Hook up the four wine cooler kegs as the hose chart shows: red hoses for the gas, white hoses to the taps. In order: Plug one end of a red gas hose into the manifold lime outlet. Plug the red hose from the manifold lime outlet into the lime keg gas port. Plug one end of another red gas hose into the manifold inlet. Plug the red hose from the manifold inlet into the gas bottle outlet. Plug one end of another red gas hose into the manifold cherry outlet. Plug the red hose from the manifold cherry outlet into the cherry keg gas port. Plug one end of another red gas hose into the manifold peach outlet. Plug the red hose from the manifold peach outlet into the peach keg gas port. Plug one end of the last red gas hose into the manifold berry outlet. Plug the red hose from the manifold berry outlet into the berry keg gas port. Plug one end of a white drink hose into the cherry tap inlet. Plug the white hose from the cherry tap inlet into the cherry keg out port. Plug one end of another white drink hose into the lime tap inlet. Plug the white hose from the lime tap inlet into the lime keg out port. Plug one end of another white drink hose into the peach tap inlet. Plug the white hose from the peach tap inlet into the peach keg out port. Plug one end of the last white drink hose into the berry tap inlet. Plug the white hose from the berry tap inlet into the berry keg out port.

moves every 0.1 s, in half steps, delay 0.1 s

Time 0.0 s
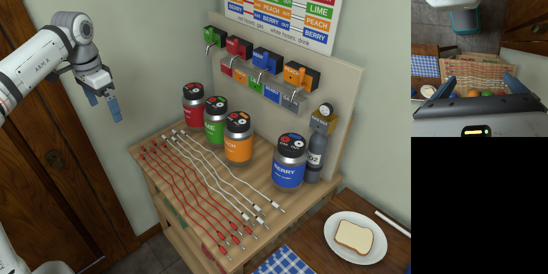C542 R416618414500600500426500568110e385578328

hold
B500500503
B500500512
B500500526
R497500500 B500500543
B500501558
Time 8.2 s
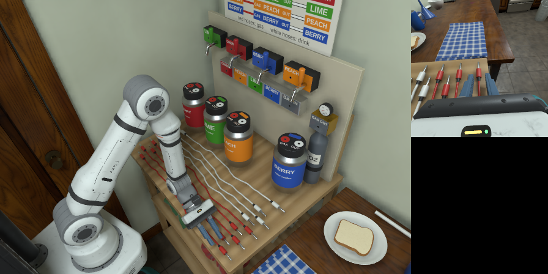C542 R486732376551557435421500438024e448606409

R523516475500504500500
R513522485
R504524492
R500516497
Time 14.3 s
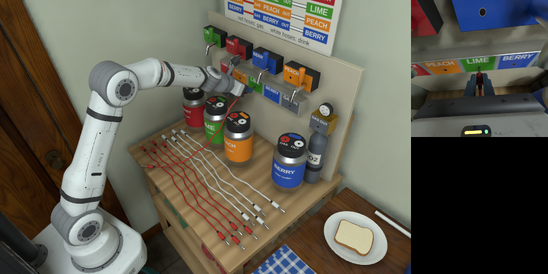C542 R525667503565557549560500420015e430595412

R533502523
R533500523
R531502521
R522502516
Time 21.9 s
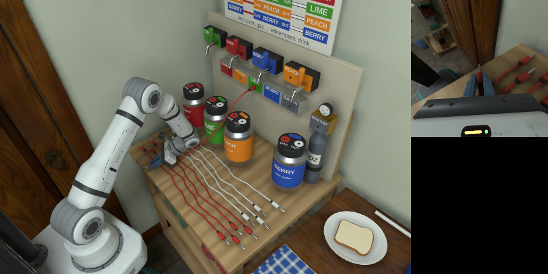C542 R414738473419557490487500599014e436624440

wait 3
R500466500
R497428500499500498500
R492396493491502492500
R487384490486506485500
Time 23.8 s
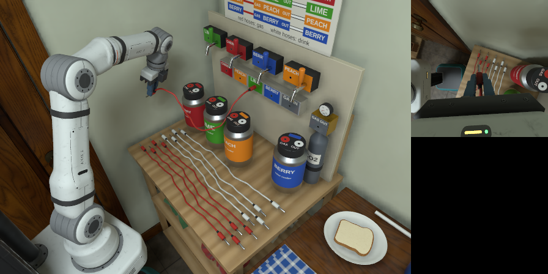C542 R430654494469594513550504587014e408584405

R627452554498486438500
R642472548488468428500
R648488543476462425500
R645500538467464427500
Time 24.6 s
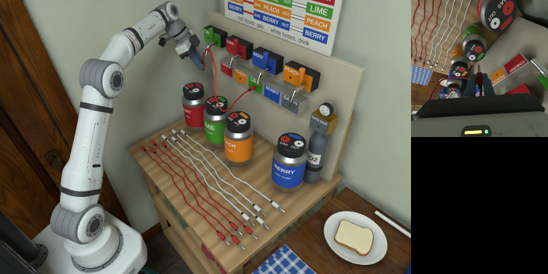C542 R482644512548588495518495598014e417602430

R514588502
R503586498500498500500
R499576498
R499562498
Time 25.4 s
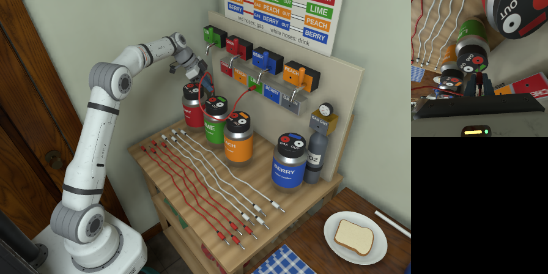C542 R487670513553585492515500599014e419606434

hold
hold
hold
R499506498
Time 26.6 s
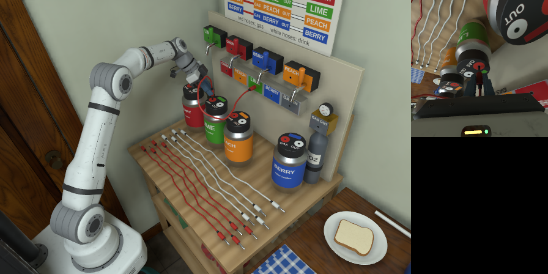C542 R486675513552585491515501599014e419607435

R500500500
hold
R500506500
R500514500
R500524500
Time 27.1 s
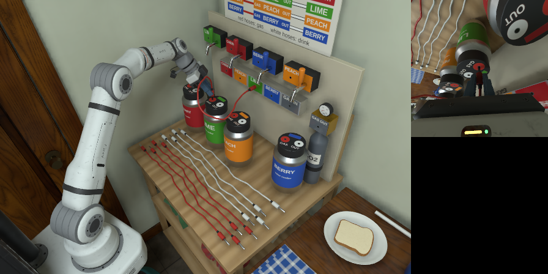C542 R486676513552585491515501599014e419607435

R500532500
R502538499
R502536499
R502538499
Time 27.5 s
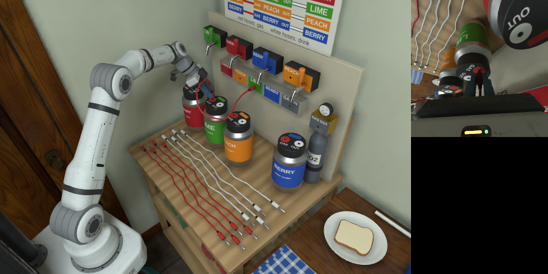C542 R486679513553584492515500599014e419607435

R502530499
R502514499
R502506499
R502502499
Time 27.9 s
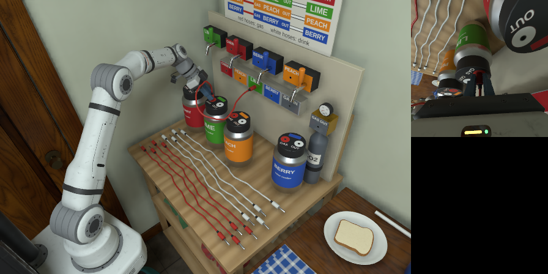C542 R486681513553584492515500599014e419608436

R502500499
hold
hold
R502500499500500500516
hold
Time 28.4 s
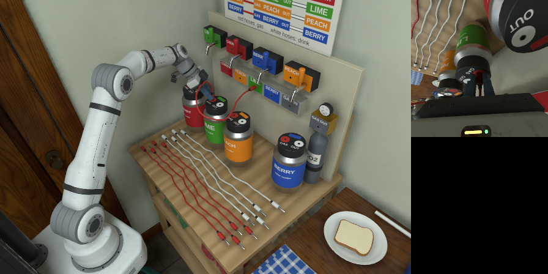C542 R486681513552585491515501599014e420608436

hold
hold
hold
hold
R500482500
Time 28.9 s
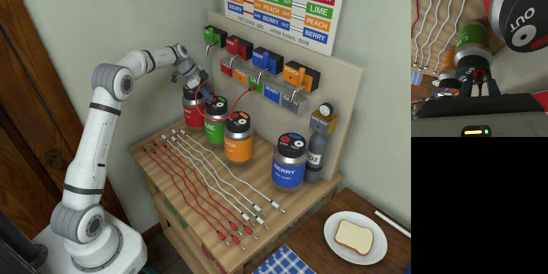C542 R487681513552585491515501599030e420608436

R498452501
R496418501
R489396498
R473390498505498506500
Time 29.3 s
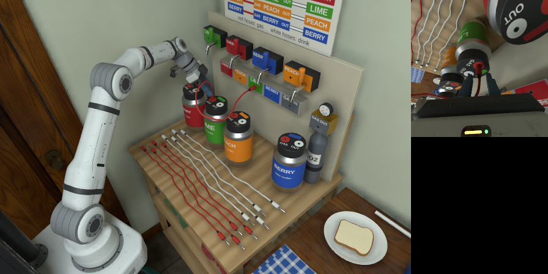C542 R486672513552585491515501599030e419606434

R448396497513494517500
R420408493524488532491
R395422487534484545500
R377442478534482552500
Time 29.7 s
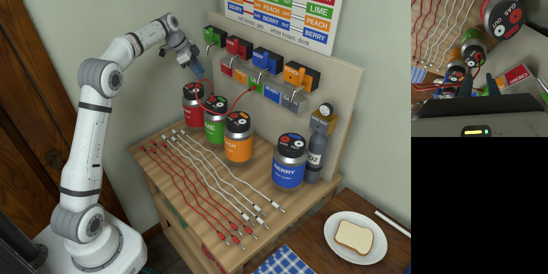C542 R476651512542591502511493599027e415598426

R366468466532482556500
R362492457529484558500
R361504450527488558500
R364520450523494560500
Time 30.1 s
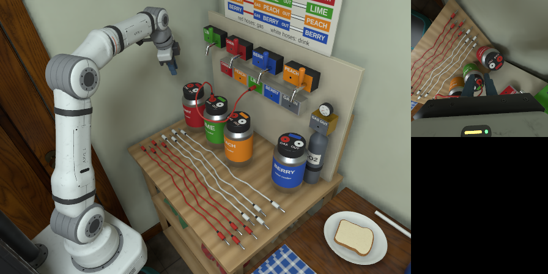C542 R449643506504596527505473596021e408584406

R366538454521498560500
R381564460516506561500
R400586468509514561500
R421606479503522560500
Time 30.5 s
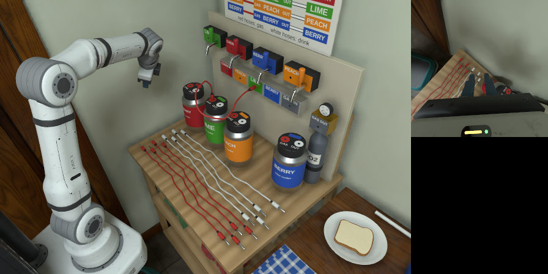C542 R422650497466584541518462591021e402579392

R442622489498528557500
R460630498496536551500
R474632502492542546500
R482634506489544538500
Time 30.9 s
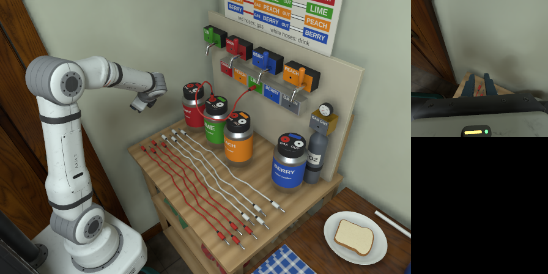C542 R408677495444563553552477582021e408583402

R485636507487544533500
R486632505487540523500
R490626503488530514500
R491614502492518506500
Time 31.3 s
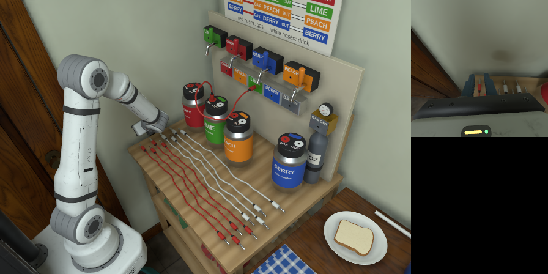C542 R405701496447557563575496566021e414590414

R494604499
R497588500
R497572500500500500500
R499550498
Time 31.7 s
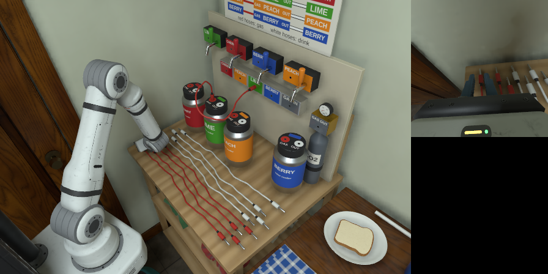C542 R404723497451557566580500560021e419602430

R499522498
hold
R500498500
hold
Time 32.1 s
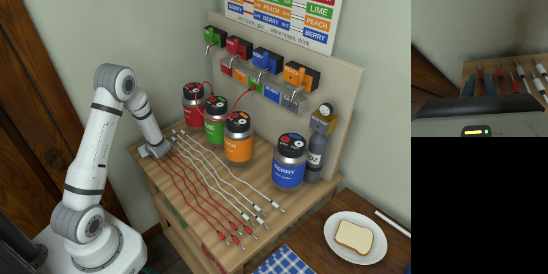C542 R404730497451557566580500560021e421607434

R495504506
R486512518
R481520527
R482524526499500498500
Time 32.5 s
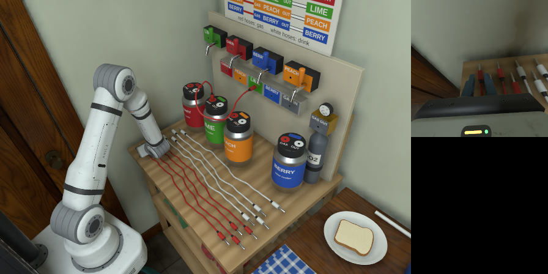C542 R403731498451557566580500560021e421608436

R487526520
R493528510
R496522505
hold
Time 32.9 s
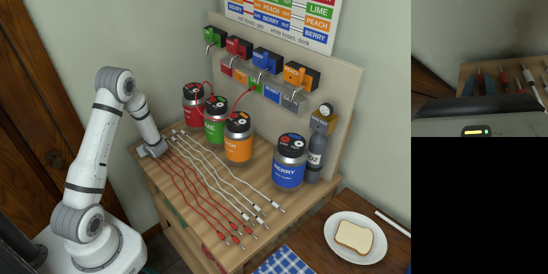C542 R400736503451558565580500560021e419613441

hold
hold
R500500500500500500478
hold
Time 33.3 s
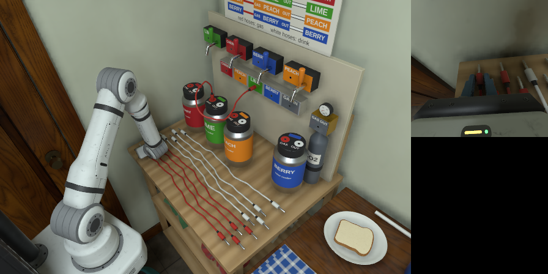C542 R400738503451558565580500560021e419614442

hold
hold
hold
hold
R500466497
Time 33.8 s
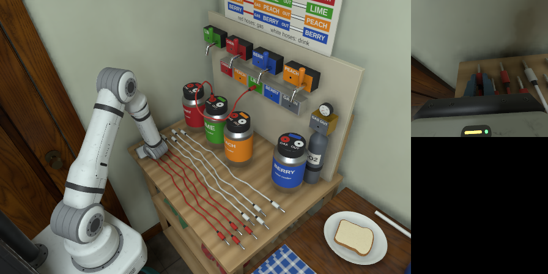C542 R400738503451558565580500560014e419614442

R501430494
R497396480501498504500
R496382465500496510500
R513374455501498512500
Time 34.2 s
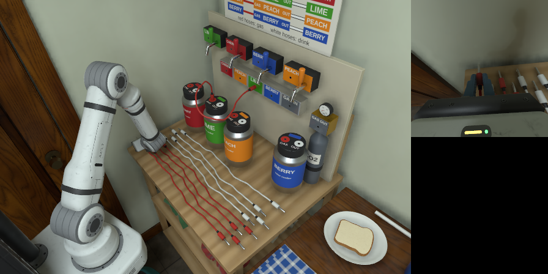C542 R399722500450557565580501560014e417604433

R532374450501500512500
R548376448503502510500
R558380451502504506500
R564382451502506503500
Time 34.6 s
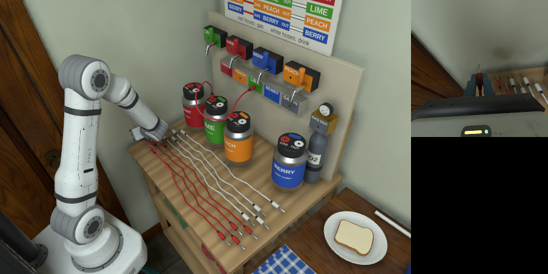C542 R408693488446552567580506560014e413585406

R568384451502506499500
R572386453499506496500
R578390458498506491500
R590396464496508488500
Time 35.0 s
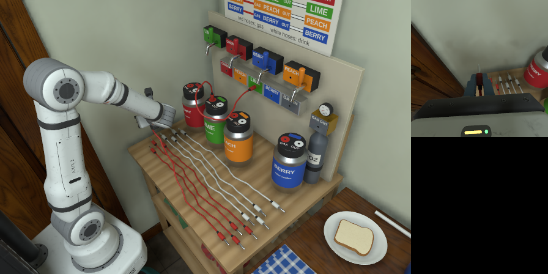C542 R423670478451553569583504556014e405578385

R604404471492512486500
R616416484493524488500
R629430497497536490500
R640448512500544493500
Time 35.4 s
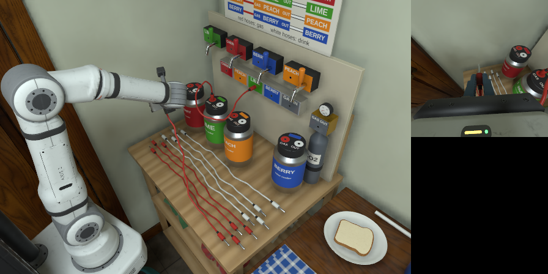C542 R442654474464560572589499546014e401576378

R647462521500546497500
R651474523500546500500
R654482514500548503500
R653490496500554503500
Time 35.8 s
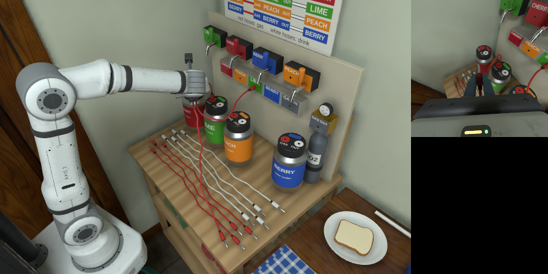C542 R472646478489560579599498516014e407577380

R650494479499560506500
R646500454500572507500
R643506434502582509500
R637512418504586509500
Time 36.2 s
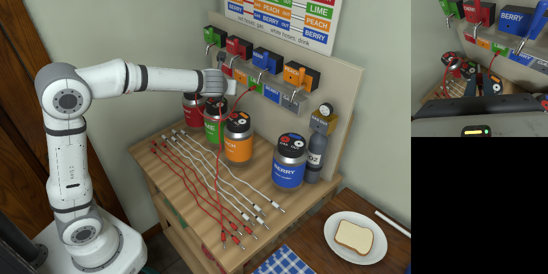C542 R502645472521561576596504471014e414579383

R630520416507584510500
R623540431509572508500
R614560455509556506500
R600582492504532502500
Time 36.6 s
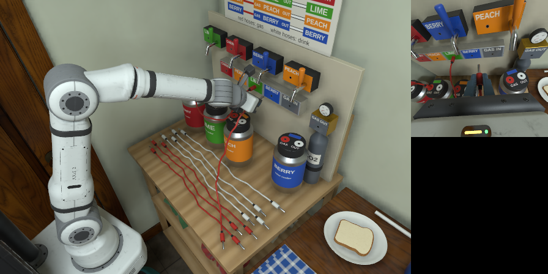C542 R528651457554560559567513426014e418580383

R581592524
R565574539
R552544536
R529516521
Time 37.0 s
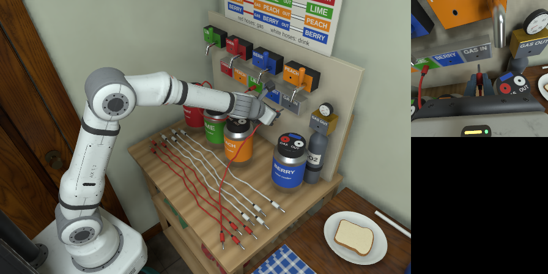C542 R545667462559560554559514421014e437590392

hold
R501500502
hold
hold
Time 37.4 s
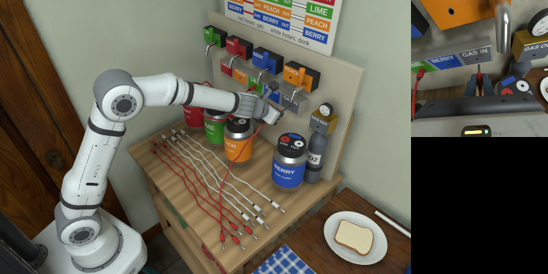C542 R547667463559560555559514421014e438591393

hold
hold
hold
R506500511502502499500
R512500519503502498500
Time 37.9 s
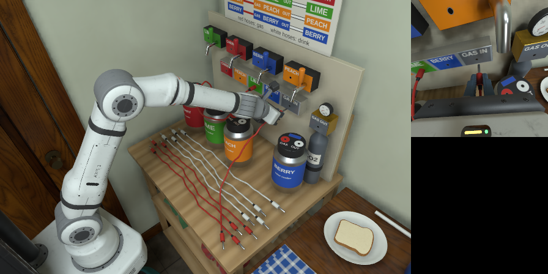C542 R547667463559559555559514421014e438591393

R515502519
R513500513
R512498509
R512498509
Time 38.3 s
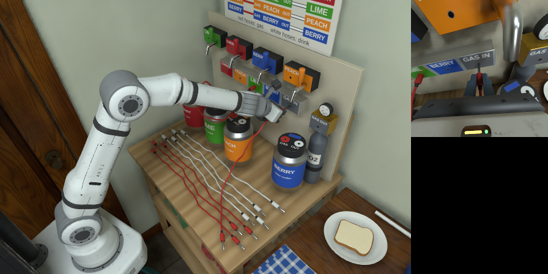C542 R550667466560558555559514420014e440593395

hold
hold
hold
R500500500
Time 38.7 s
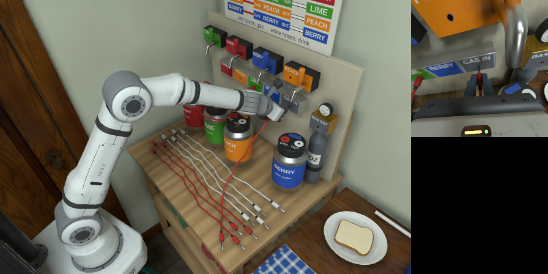C542 R551667467560558555559514420014e442594396

hold
hold
R505500504
R512500509
R519500515
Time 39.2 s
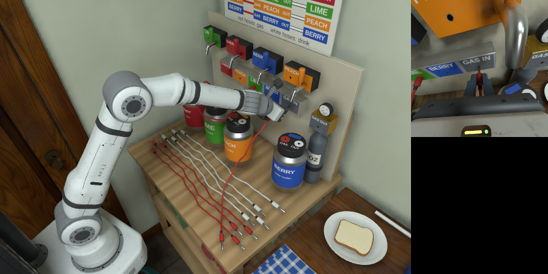C542 R551667468560558555559514420014e442595396

R525500519
R529500521
R530500523
R533500523502502496500
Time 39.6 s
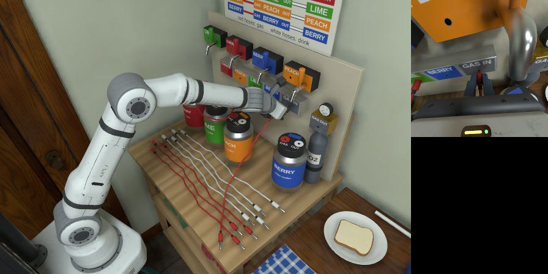C542 R554668469559560555559514421014e445597397

hold
R510500507
R501500502
R499500498
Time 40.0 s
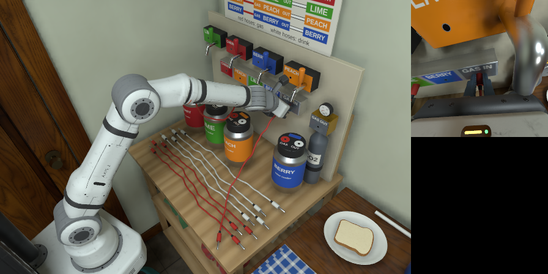C542 R556667471560559555559514421014e446598398

hold
hold
hold
R499500498500502500516
